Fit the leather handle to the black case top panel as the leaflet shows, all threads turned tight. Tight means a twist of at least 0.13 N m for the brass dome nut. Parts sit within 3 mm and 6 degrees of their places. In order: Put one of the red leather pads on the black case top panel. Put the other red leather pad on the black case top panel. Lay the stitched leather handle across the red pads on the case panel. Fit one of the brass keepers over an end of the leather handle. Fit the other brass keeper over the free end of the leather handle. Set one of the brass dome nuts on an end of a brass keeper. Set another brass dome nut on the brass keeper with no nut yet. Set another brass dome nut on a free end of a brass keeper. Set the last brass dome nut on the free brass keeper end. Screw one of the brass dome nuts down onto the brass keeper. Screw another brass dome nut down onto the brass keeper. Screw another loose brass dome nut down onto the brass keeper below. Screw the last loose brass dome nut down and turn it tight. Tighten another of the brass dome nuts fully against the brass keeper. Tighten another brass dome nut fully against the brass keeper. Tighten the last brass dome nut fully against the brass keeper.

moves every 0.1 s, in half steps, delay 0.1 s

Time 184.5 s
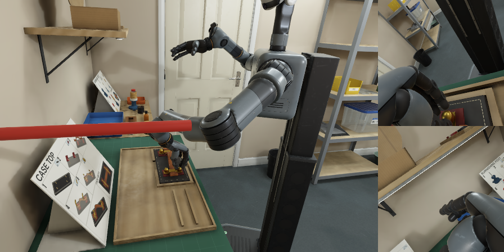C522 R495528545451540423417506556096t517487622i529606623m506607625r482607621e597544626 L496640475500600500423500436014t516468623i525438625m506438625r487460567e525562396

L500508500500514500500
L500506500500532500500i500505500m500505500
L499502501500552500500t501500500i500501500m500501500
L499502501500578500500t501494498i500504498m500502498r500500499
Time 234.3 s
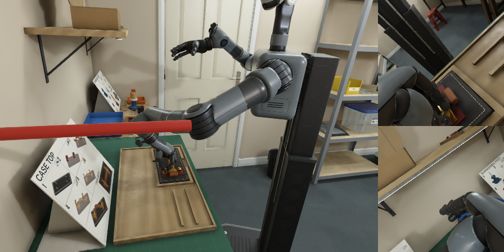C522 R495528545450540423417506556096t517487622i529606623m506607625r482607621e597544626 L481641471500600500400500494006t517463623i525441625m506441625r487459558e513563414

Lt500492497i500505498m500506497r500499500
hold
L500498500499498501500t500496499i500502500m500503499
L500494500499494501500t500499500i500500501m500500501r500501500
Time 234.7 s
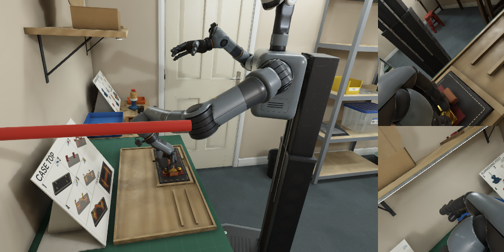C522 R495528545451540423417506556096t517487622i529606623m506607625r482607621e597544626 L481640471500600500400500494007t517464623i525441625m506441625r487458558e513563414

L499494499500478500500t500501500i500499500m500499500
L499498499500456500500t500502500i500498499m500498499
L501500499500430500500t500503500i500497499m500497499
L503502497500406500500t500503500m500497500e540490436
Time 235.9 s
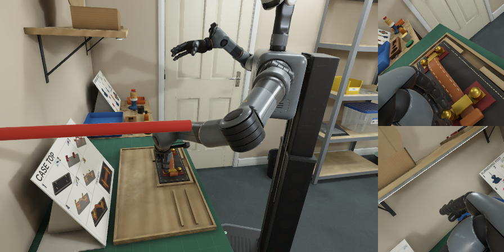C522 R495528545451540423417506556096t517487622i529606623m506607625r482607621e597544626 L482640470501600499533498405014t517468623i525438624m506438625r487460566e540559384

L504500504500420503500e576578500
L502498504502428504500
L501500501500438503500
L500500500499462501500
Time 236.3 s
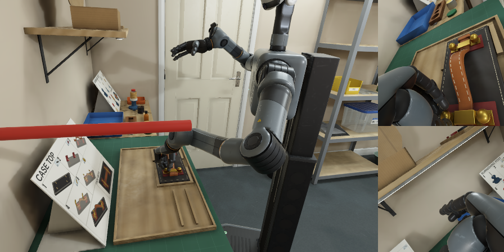C522 R495528545451540423417506556096t517487622i529606623m506607625r482607621e597544626 L482640471501600500577499436014t517468623i525438624m506438625r487460566e555574385

hold
L497500500499498501500
L500502500
hold
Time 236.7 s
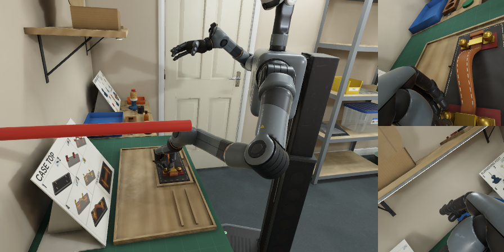C522 R495528545451540423417506556096t517487622i529606623m506607625r482607621e597544626 L482640471500600500581500441014t517468623i525438624m506438625r487460566e556576386

Lt500498500i500502500m500503500
L500504500500506500500t500496500i500504500m500505500
L500508500500514500500m500505500
L499506499500532500500t500496500i500504500m500501499
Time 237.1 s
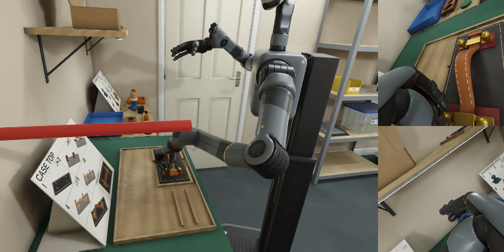C522 R495528545450540423417506556096t517487622i529606623m506607625r482607621e597544626 L482640471500600500577500437008t517466623i525441624m506441625r487460566e555575386

L501506499500552500500t500501500i500504500
L501504496501568499500t500499500i500501500m500501500
L500504494500576497500t500494498i500502499m500505499
L497504494499578499500t501492498r500500498
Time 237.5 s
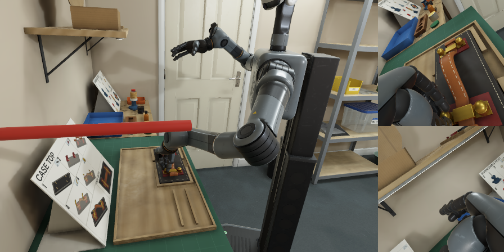C522 R495528545450540423417506556096t517487622i529606624m506607625r482607621e597544626 L482640471500600500539500408008t517466624i525441625m506441625r487460566e542560383

L497504494500578497500r500500497
L497504494500586497500t500494498i500503499
L497504497500598497500r500499498
L499502499500608497500t499495499i500505499
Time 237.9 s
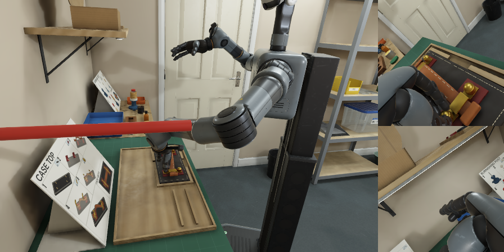C522 R495528545450540423417506556096t517487622i529606623m506607625r482607621e597544626 L481641471499600499475499403007t518464623i525440625m506442625r487460563e529558390

L497502500500612497500
L497502500500612497500
L497502500500612497500
L497502500499600499500
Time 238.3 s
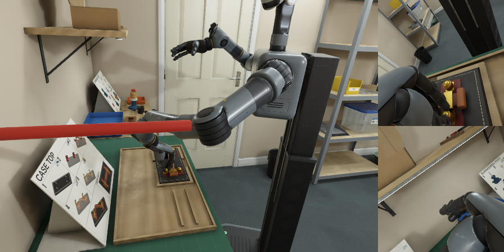C522 R495528545450540423417506556096t517487622i529606623m506607625r482607621e597544626 L481641471500600500411500454007t517464624i525441625m506442625r487459563e517563406

L497502500499580499500
L499502499500552500500
L499502499500524500500
hold
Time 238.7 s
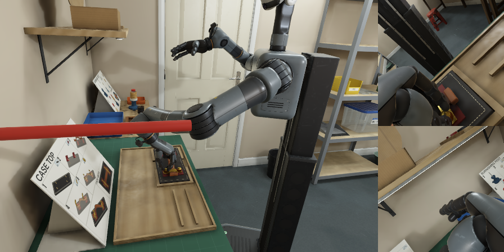C522 R495528545450540423417506556096t517487622i529606624m506607625r482607621e597544626 L481641471500600500400500494007t517464624i525441625m506442625r487459563e513563414

hold
hold
L499496499499496501500t499497499i500502499m500502499
L499492499499488501500t501500500i500501500m500501500e500490492
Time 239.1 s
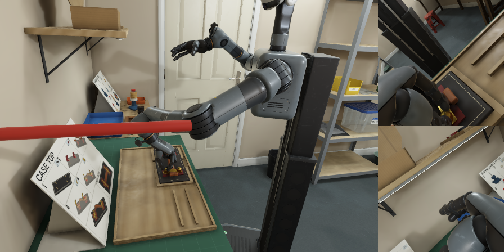C522 R495528545450540423417506556096t517487622i529606623m506607625r482607621e597544626 L481640471500600500400500493007t517464624i525441625m506442625r487459563e513563413

L499494499500468500500t500501500i500499500m500499500e508492480
L501500499500444500500t501503500i500497500m500498499
L503502497500418500500t500504500i500496500m500497500
L501500499501398501500i500496500m500497500
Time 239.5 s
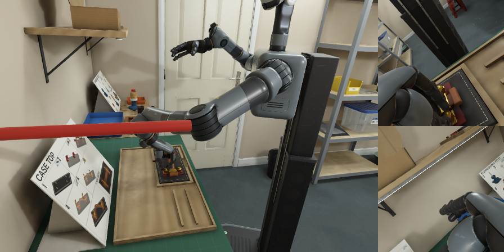C522 R495528545451540423417506556096t517487622i529606623m506607625r482607621e597544626 L481640471500600499412500453011t518466623i525439625m506440625r487459563e517562406

L501500499500390503500i500498500r500500502e558484423
L503500497499388501500r500501503
L504500498501392501500i500501500r500501503
L503502500501396501500t499500500
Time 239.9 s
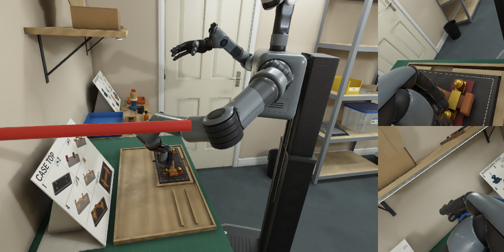C522 R495528545451540423417506556096t517487622i529606623m506607625r482607621e597544626 L481640470500600498475498403014t517468623i525437625m506438625r487460565e530558390

L503500500501406501500m500500499r500500501
L504500501501416501500e557508468
L503500503500420503500
L503500506500420503500e572562490
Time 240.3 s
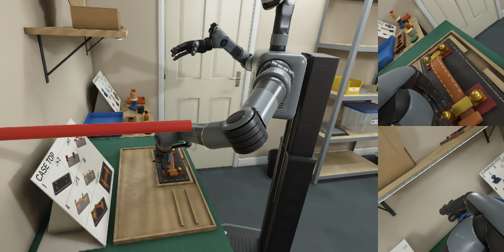C522 R495528545451540423417506556096t517487622i529606623m506607625r482607621e597544626 L482640470501600499540498408014t517468623i525438625m506438624r487460566e542559383

L503500506502424504500
L501500501502432504500
L500498500500450503500
L500500500499476501500
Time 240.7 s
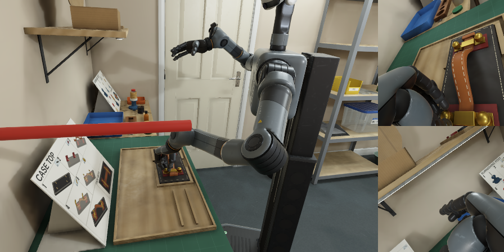C522 R495528545451540423417506556096t517487622i529606623m506607625r482607621e597544626 L482640470501600500579500438014t517468623i525438625m506438624r487460566e555574385

L499500501
hold
hold
L500504500499506501500t500495500i499506500m500504500
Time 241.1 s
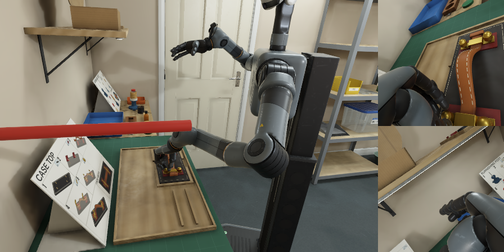C522 R495528545451540423417506556096t517487622i529606623m506607625r482607621e597544626 L482640471500600500580500441014t517468623i525438625m506438624r487460566e555575386

L500508500500514500500
L500506500500532500500t500495500i499506499m500504500
L501504499500552500500t500501500i500500499m500505500
L500506497500568497500t501496499i500504499m500501500
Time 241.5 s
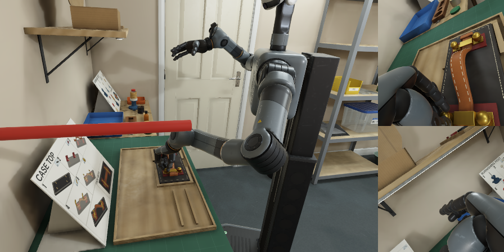C522 R495528545450540423417506556096t517487622i529606623m506607625r482607621e597544626 L482640471499600500564500423008t516466624i524442625m506441625r487460566e550568384

L498506493500576497500t501489497i499506499m500504498r500500498
L498504493500576497500t501486496i499508498m500504497r500500497e432442511
L497504494500576497500t500493497i500505498m500502498
L497504494500586497500t500494498m500503498r500500497
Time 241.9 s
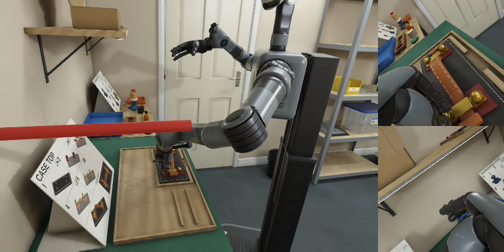C522 R496528546450540423417506556096t517487622i529606623m506607625r482607621e597544626 L482640471500600499512499401006t517464624i524442625m506441624r487460564e535556386

L497504497501598499500r500499498
L496502499501608499500
L496502499500612497500
L496502502500612497500
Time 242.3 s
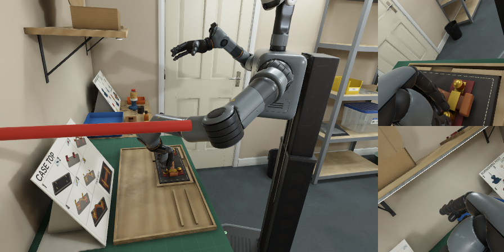C522 R495528545450540423417506556096t517487622i529606623m506607625r482607621e597544626 L481641471500600500438500421007t517464623i525441625m506440624r487459562e523560397

L496500502499612499500e441510582
L497500500499602499500
L499500501499580499500
L499500501500552500500
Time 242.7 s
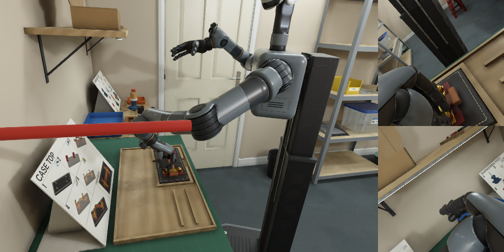C522 R495528545450540423417506556096t517487622i529606623m506607625r482607621e597544626 L481641471500600500401500483007t517464623i525442625m506441624r487459562e513562412

L499500501500524500500
hold
hold
hold
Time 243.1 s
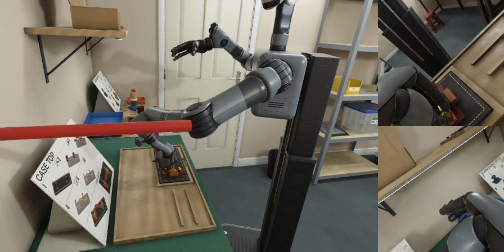C522 R495528545451540423417506556096t517487622i529606623m506607625r482607621e597544626 L481641471500600500400500494007t517464623i525442625m506441624r487459562e512562414

L500496500500496500500t499497499i500503499m500502499
L500492500500490500500t500501500i500501500m500501500
L500494500499468501500i500498500m500499500
L501500499499442501500t501503500i500496500m500497500e518494463
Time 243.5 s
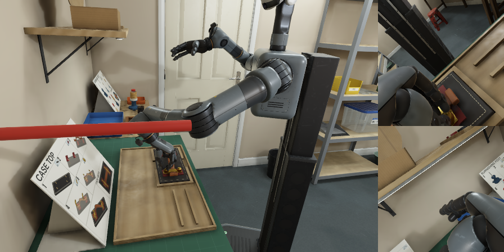C522 R495528545451540423417506556096t517487622i529606623m506607625r482607621e597544626 L481640471500600499402500482006t517464623i524442625m506441624r487459562e513562412

L501502496500416500500t500503500i500496500m500496500
L501502496501398501500t500503500i500497500m500498500r500501502
L503502497501388501500r500501503
L503500497501388501500r500501504e562476424
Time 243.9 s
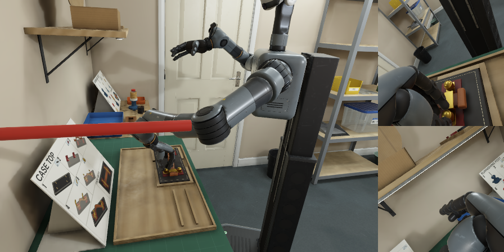C522 R495528545451540423417506556096t517487622i529606623m506607625r482607621e597544626 L481640471500600499439499421013t517467623i525438625m506438624r487460563e523560398

L501500499501394501500t500501500r500500503
L503500500500400503500
L503502500500408503500
L504500501501418501500e555510470
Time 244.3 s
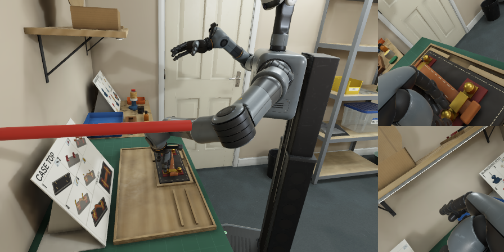C522 R495528545451540423417506556096t517487622i529606623m506607625r482607621e597544626 L481640470500600498510498401014t517468623i525438625m506438624r487460566e534555386

L503500503501422501500i500501500
L503500503500420503500e570562489
L504500504500424503500
L503500503500430503500
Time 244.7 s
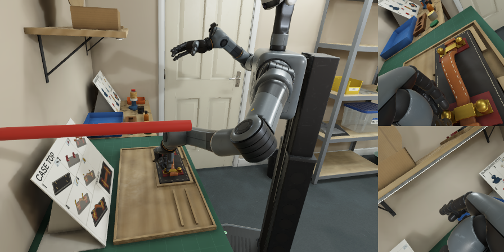C522 R495528545451540423417506556096t517487622i529606623m506607625r482607621e597544626 L482640471501600499564499423013t517468623i525438625m506438624r487460566e548566383

L499498501500448503500
L499500499500472503500
hold
hold
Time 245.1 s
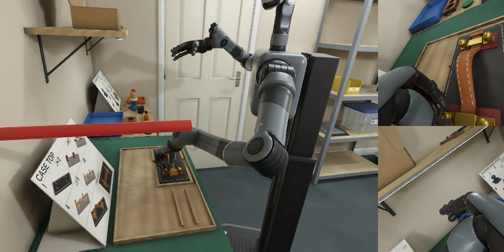C522 R495528545451540423417506556096t517487622i529606623m506607625r482607621e597544626 L482640470500600500581500441013t517468623i525438625m506438624r487460566e555574385

hold
hold
L501504501500506500500t500500501i500503500m500501501
L500508500500514500500t500497501i499505500m500504501
L500506500500532500500t500496500i499506500m500505500
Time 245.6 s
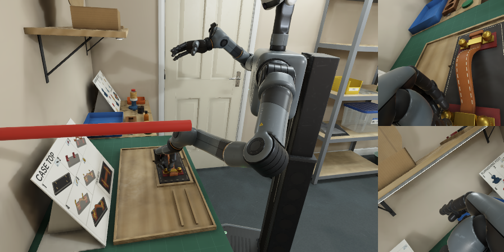C522 R495528545450540423417506556096t517487622i529606623m506607625r482607621e597544626 L482640471500600500579500438013t517468624i525440625m506438625r487460566e554573385

L499504499499552499500t500494500i500501500m500506500
L500504497499568499500t500498499i500502499m500501499
L500504494500576497500t500492497i500505498m500503498r500500499
L498504493500576497500r500500498
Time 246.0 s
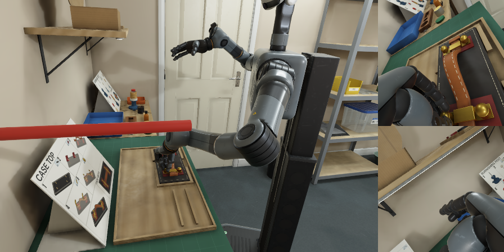C522 R495528545450540423417506556096t517487622i529606623m506607625r482607621e597544626 L482641471499600499546499411008t517466624i525441625m506441625r487460566e540558384

L497502494500576497500t500493498r500500497e447474522
L497502494500582497500
L497502497501594499500
L496502499501604499500
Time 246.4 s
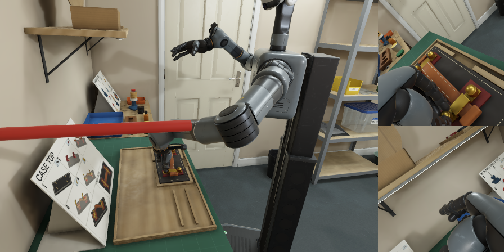C522 R495528546450540423417506556096t517487622i529606623m506607625r482607621e597544626 L482641471499600499487499401007t517464623i525441625m506441625r487460563e530557390

L497502500500610497500i499506498m500504498r500499499
L497500500500614497500e436520577
L497500500500614497500
L497500500499602499500
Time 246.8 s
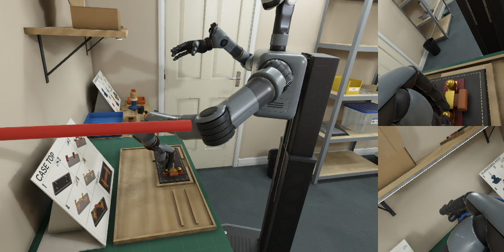C522 R495528545450540423417506556096t517487622i529606623m506607625r482607621e597544626 L481641471500600500418500443007t517464623i525441625m506441625r487459562e517561405

L497500500499582499500e464498557
L497500500499556499500
L499500501499528501500
hold
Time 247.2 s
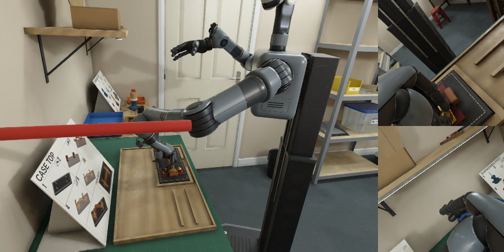C522 R495528545450540423417506556096t517487622i529606623m506607625r482607621e597544626 L481641471500600500400500493007t517464623i525442625m506441625r487459562e512561414

hold
L499494499500496500500t500497499i500503499m500502499
L499490499500488500500t500499500i500501500m500501500
L499494499500470500500t500502500i500498500m500499500
